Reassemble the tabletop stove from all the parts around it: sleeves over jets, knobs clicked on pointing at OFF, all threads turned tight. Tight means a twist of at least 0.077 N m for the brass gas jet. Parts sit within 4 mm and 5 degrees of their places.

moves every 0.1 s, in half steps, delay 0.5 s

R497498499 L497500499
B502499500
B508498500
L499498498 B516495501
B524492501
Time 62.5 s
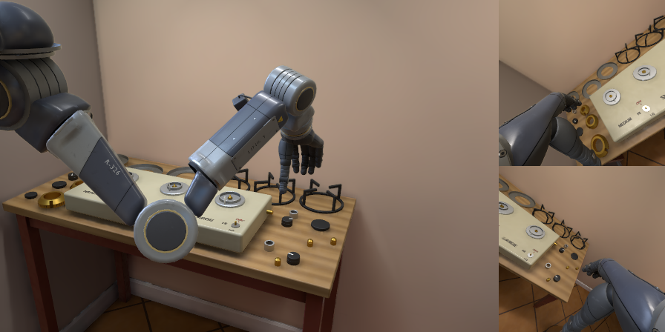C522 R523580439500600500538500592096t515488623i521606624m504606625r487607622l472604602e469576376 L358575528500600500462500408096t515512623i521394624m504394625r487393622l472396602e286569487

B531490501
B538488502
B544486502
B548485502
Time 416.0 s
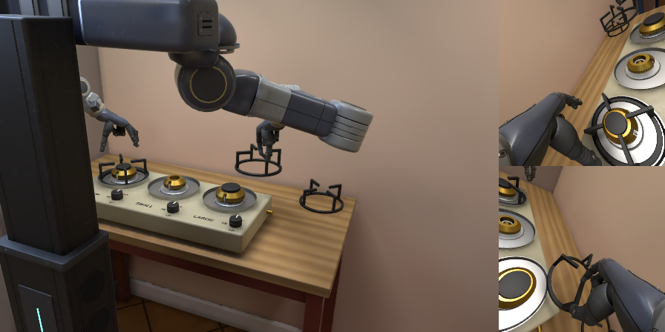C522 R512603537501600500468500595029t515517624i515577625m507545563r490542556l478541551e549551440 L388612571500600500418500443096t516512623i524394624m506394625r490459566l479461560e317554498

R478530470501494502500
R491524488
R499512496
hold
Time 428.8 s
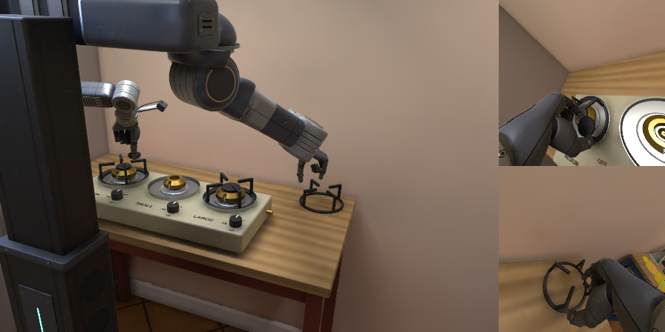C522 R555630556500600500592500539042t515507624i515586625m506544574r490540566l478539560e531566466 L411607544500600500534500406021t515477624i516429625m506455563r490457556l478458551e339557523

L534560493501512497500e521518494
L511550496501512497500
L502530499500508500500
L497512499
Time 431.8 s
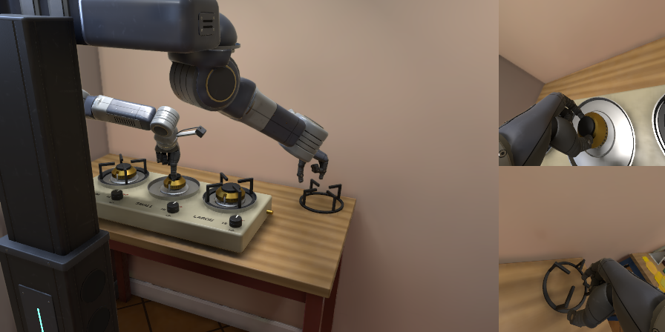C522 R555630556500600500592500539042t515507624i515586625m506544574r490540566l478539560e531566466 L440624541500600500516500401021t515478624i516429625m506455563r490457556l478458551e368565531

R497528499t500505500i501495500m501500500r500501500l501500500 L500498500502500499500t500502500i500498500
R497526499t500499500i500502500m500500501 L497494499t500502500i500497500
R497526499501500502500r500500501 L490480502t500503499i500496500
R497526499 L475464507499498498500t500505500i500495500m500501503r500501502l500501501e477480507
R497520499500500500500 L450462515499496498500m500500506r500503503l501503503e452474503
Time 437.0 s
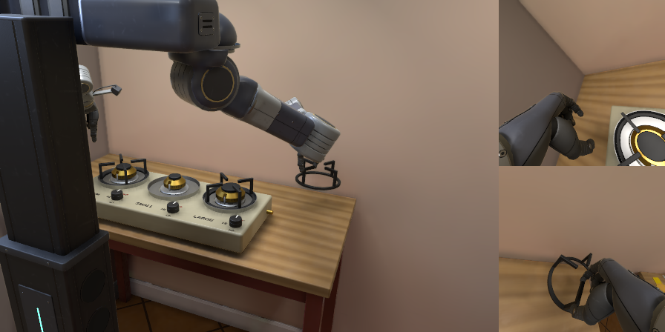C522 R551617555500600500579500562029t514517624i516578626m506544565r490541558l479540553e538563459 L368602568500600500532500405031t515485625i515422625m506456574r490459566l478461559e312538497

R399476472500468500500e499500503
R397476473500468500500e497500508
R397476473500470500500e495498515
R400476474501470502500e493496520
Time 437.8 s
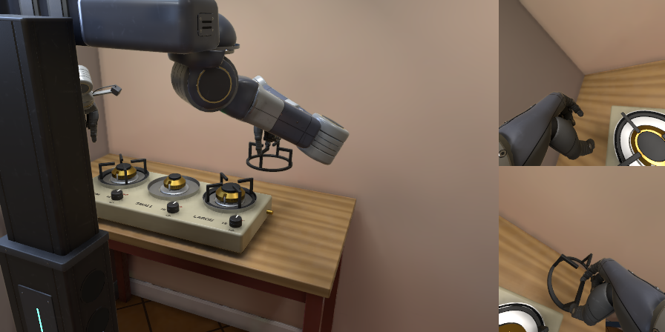C522 R510601545501600499541500591029t515517624i516578626m507545563r490542556l478542551e540562454 L368602568500600500532500405031t515485625i515422625m506456574r490459566l478461559e312538497

R400476474501468502500e479488545
R399476472501468502500
R399486472500470500500
R402500474502470499500
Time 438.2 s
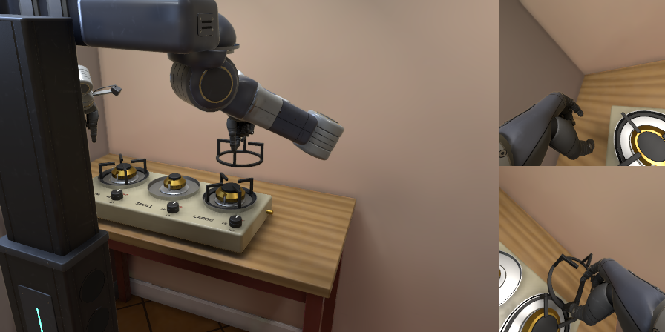C522 R488596539500600499519501598029t515517624i516578626m507545563r490542556l478542551e538562459 L368602568500600500532500405031t515485625i515422625m506456574r490459566l478461559e312538497

R416524477503468501500
R439552481501468502500e484518504
R465560488501472502500e498520488
R489548494501476502500e506516483
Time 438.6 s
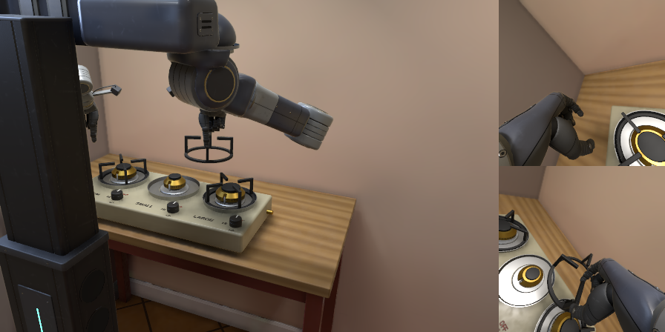C522 R466592534500600499494501600029t515517624i516578626m507545563r490542556l478542551e534559469 L368602568500600500532500405031t515485625i515422625m506456574r490459566l478461559e312538497

R499530496501484502500e509510484
R501510497503492501500
hold
hold
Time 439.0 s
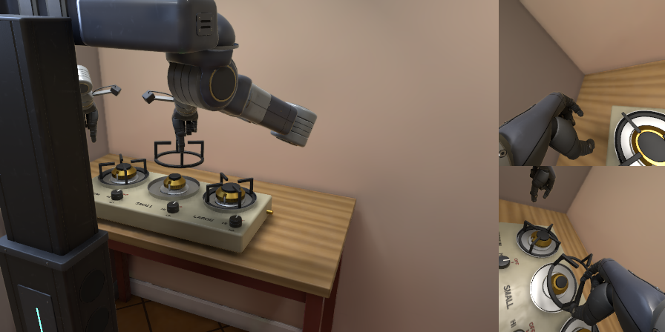C522 R449595530501600499474501597029t515517624i516578626m507545563r490542556l478542551e527561475 L368602568500600500532500405031t515485625i515422625m506456574r490459566l478461559e312538497

R501498497
R501504497
R503514497
R503522497504502500500
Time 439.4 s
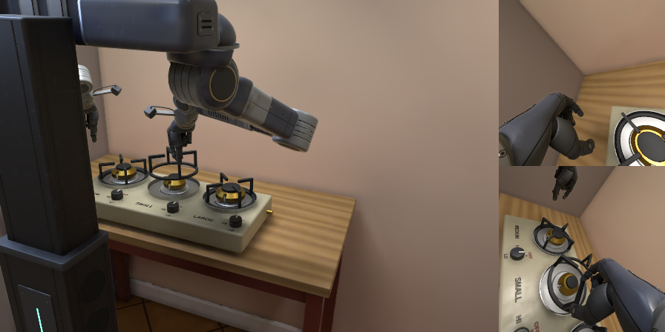C522 R445605529500600499459501591029t515517624i516578626m507545563r490542556l478542551e528564473 L368602568500600500532500405031t515485625i515422625m506456574r490459566l478461559e312538497

R500524496
R499524496
R501524497
R502522499503502501500
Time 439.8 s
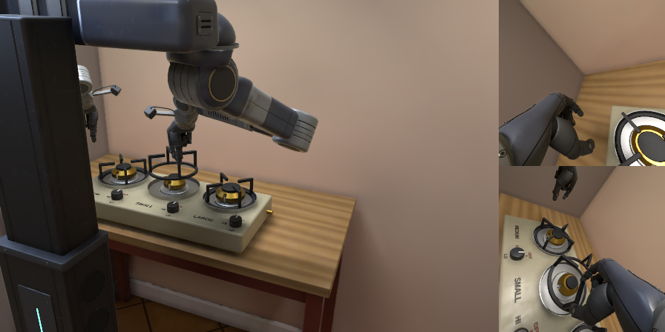C522 R445605529500600500459501591029t515517624i516578626m507545563r490542556l478542551e528564472 L368602568500600500532500405031t515485625i515422625m506456574r490459566l478461559e312538497

R503524497
R500524496502500499500e499506496
R501524497
R501520497
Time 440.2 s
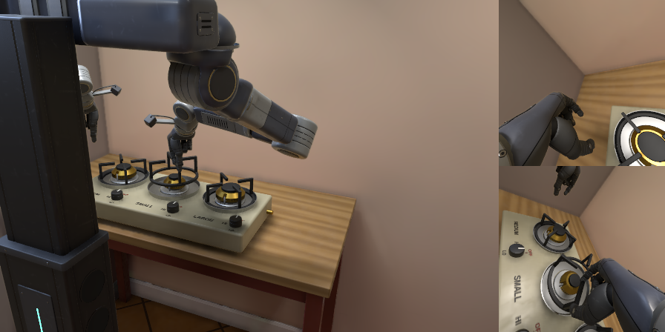C522 R445611529500600501460499592029t515517624i516578626m507545563r490542556l478542551e527567470 L368602568500600500532500405031t515485625i515422625m506456574r490459566l478461559e312538497

R501514497
R501508497
hold
hold
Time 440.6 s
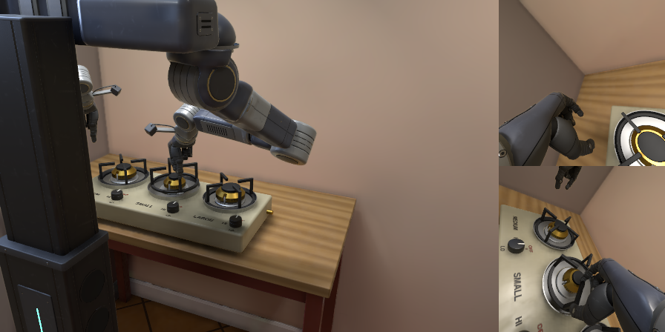C522 R446617529500600502460499592029t515517624i516578626m507545563r490542556l478542551e527570468 L368602568500600500532500405031t515485625i515422625m506456574r490459566l478461559e312538497

R501498497
hold
Rt501516497i501484497
Rt500501500i500499500
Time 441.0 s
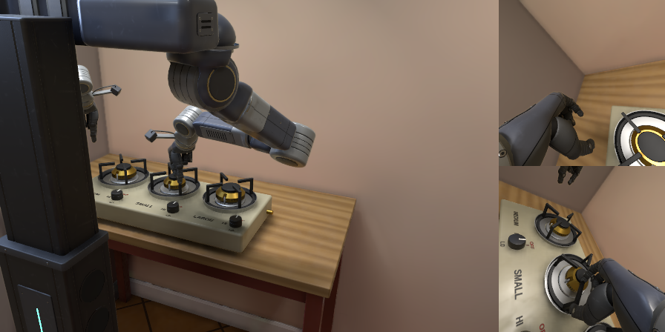C522 R446621529501600502460499592029t516517624i516578626m507545563r490542556l478542551e526571467 L368602568500600500532500405031t515485625i515422625m506456574r490459566l478461559e312538497

R501496497t500499500i500501500
Rt500497500i500502500
R501484497t500497500i500503500
R501462497t500492500i500507500m500499503r500499502l500499501
R523450493500502500500t500494500i500506500m500499507r501497503l500500503
R559452486t500496500i500502500m500498507r500499506l500499503e543470473
R589464481498504501500m500499507l501498506e560466445
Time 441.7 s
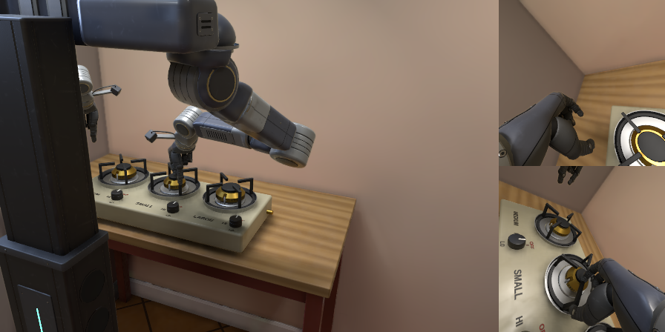C522 R446620529501600502460498592032t515515624i515580626m507545563r490542556l478542551e526571467 L368602568500600500532500405031t515485625i515422625m506456574r490459566l478461559e312538497

R605476479498506501500t500501500m499500505r500500503e561470425
R609486477r500500502l500500503e556472416
R607490478500504500500r500500502l500500502e550468412
R607490478500506500500m500500501r500500502
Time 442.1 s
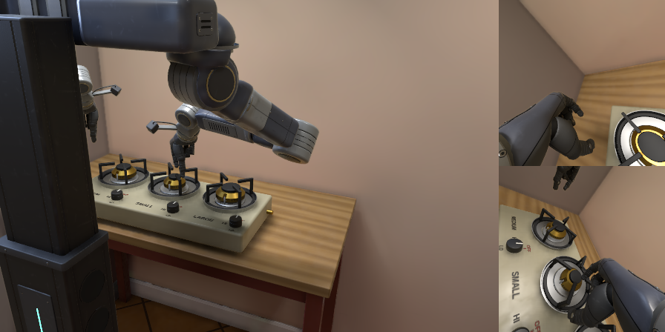C522 R449613529501600502461498592041t515509624i515586626m507544567r490540559l478541553e528569468 L368602568500600500532500405031t515485625i515422625m506456574r490459566l478461559e312538497

R608490480498506501500r500500502
R608492480498504501500r500500502l501500501
R610492479499504498500e520458424 L501498497
R610490479499506498500e514460430
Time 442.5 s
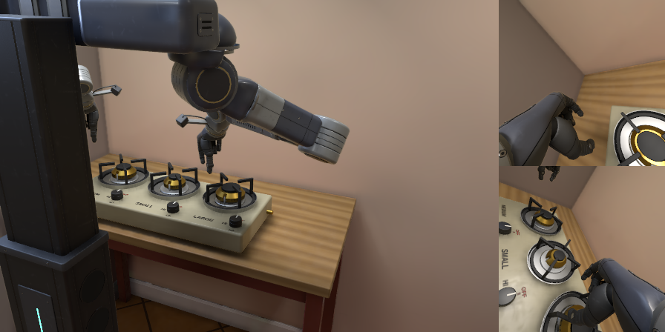C522 R468608525500600502464499593040t515509624i515585626m506543573r490540563l478539558e541562452 L369602568500600500532500405031t515485625i515422625m506456574r490459566l478461559e312538497

R607490478e508464437
R607490478498504501500
R608490480498506501500
R606490481500506500500
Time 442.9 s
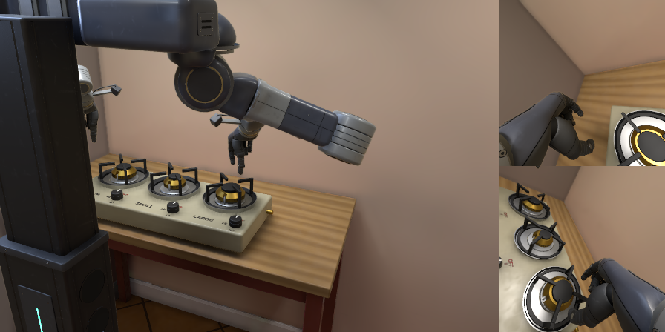C522 R495606520500600501468499595040t515509624i515585626m506543574r490540566l479539559e548555433 L368602568500600500532500405031t515485625i515422625m506456574r490459566l478461559e312538497

R600492481500504500500
R583492483500504500500e497494480
R561494487e499492487
R538496492499502498500
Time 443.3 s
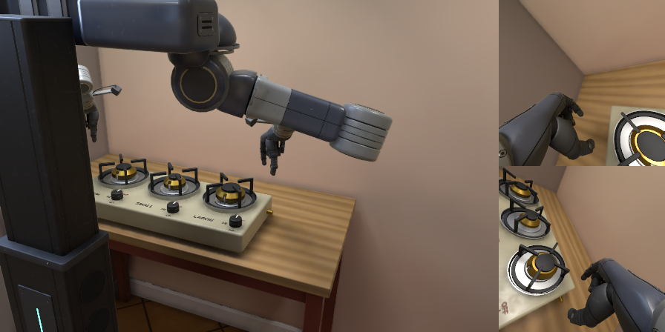C522 R519604516500600500471500596040t515509624i515585626m506543574r490540566l479539560e550548418 L369602568500600500532500405031t515485625i515422625m506456574r490459566l478461559e312538497

R513498495
R501498497
hold
hold
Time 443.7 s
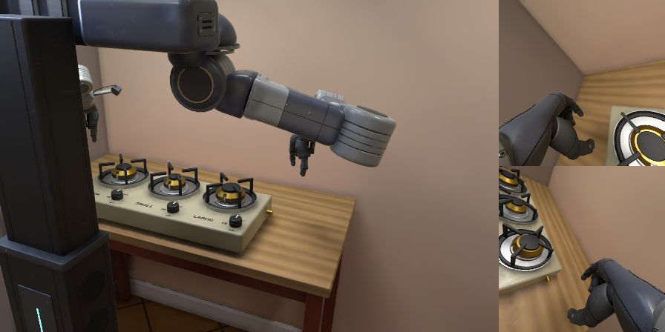C522 R539602512500600500475500597040t515509624i515585626m506543574r490540566l479539560e549547410 L369602568500600500532500405031t515485625i515422625m506456574r490459566l478461559e312538497

hold
hold
hold
hold
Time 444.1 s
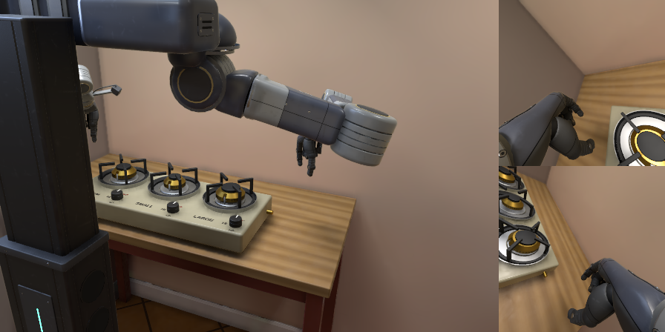C522 R542602512500600500475500597040t515509624i515585626m506543574r490540566l479539560e549546410 L369602568500600500532500405031t515485625i515422625m506456574r490459566l478461559e312538497

hold
hold
hold
hold
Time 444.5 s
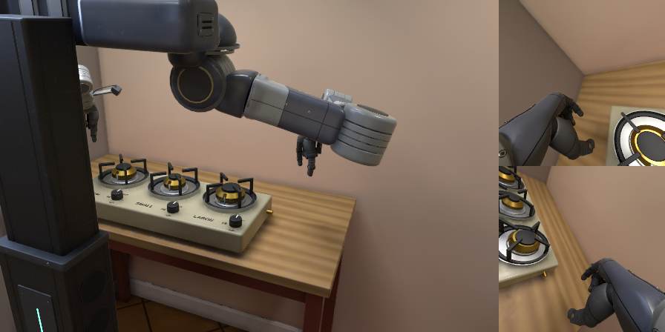C522 R542602512500600500475500597040t515509624i515585626m506543574r490540566l479539560e549546410 L369602568500600500532500405031t515485625i515422625m506456574r490459566l478461559e312538497

hold
hold
hold
hold
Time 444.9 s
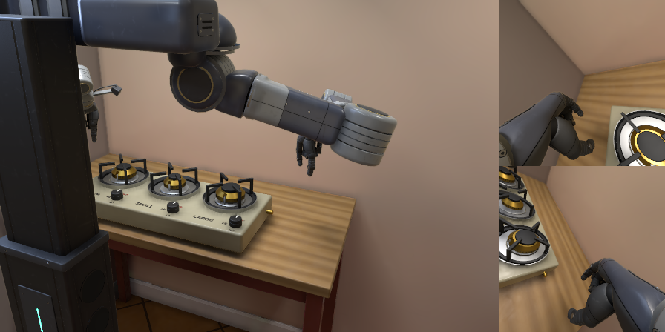C522 R542602512500600500475500597040t515509624i515585626m506543574r490540566l479539560e549546410 L369602568500600500532500405031t515485625i515422625m506456574r490459566l478461559e312538497

done
